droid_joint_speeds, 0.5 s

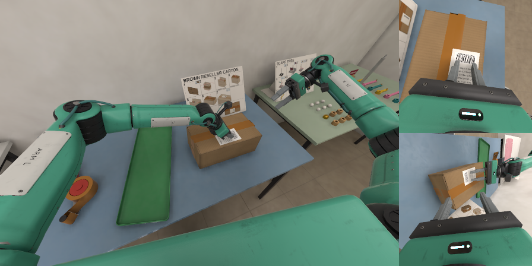R joints 58 62 -45 69 -58 103 1, 591 -465 289, -12 76 -64, -10 63 77, 70. L joints 84 1 -104 82 -95 35 1, 558 -251 162, 9 -64 -77, -99 -15 0, 30. Torso joints 667. Base. Head -11 49. Camera 133 -18 695, 64 -13 -75, -20 -98 0

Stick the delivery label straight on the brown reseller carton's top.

[0.00, 0.00, 0.00, 0.00, 0.00, 0.00, 0.00, 0.36, -0.01, -0.07, 0.03, -0.09, 0.04, 0.03, -0.04, 0.73, 0.000, 0.000, 0.000, 0.000, 0.00, 0.00]
